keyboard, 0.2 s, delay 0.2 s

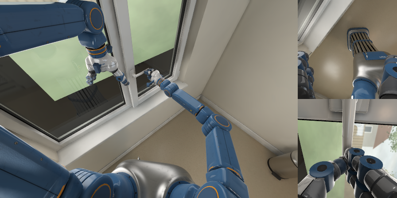R -5 535 661, -65 0 76, 0 -100 0, 0, tips 0 -6 114, 16 5 118, -16 5 118. L -165 328 359, 0 100 0, 99 0 -12, 115, tips 0 72 116, 15 -71 117, -15 -71 117. Camera 1805, 0 78 62, 100 0 0

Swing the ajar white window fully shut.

R> a2 w2 thumb 0 -1 1 index 0 1 1 middle 0 1 1
